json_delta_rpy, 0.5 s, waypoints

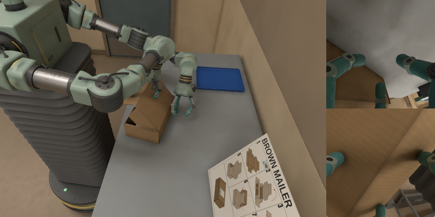R 444 14 203, -39 5 -92, -91 13 40, 120, tips 0 -68 147, 59 34 146, -59 34 146. L 619 28 62, -8 -50 -86, 99 -15 0, 54, tips 0 35 147, 30 -17 147, -30 -18 147. Base. Camera 632 -672 802, -9 69 -72, 99 14 0

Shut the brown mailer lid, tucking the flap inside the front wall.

{"right": {"position": {"x": -0.4, "y": 0.1, "z": -0.3}, "rotation": {"roll": 0.0, "pitch": 0.2, "yaw": 0.0}, "grip": 0.84, "thumb": {"thumb_x": 0.0, "thumb_y": 0.9, "thumb_z": 0.2}, "index": {"index_x": 0.3, "index_y": 0.0, "index_z": 0.0}, "middle": {"middle_x": -0.2, "middle_y": 0.0, "middle_z": 0.0}}, "left": {"position": {"x": -4.8, "y": -0.7, "z": -4.2}, "rotation": {"roll": 0.3, "pitch": -0.4, "yaw": -0.4}, "thumb": {"thumb_x": 0.0, "thumb_y": 0.1, "thumb_z": 0.0}, "index": {"index_x": 0.3, "index_y": -0.1, "index_z": 0.1}, "middle": {"middle_x": -0.2, "middle_y": -0.4, "middle_z": -0.1}}, "base": {"forward": 0.1, "left": -0.1, "turn_left": 0.0}}
